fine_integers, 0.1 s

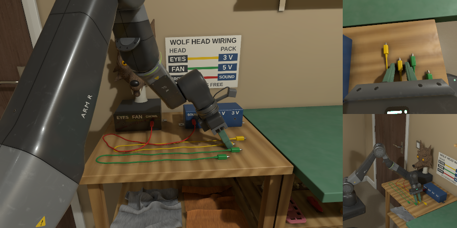R 543 -405 15, -1 -50 -87, -100 1 0, 28. Camera -75 -206 347, 94 -3 -34, -4 -100 -3
54326,-40502,1546,19224,-19314,5064,2784

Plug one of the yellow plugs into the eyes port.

54264,-40537,1543,19234,-19313,5064,0
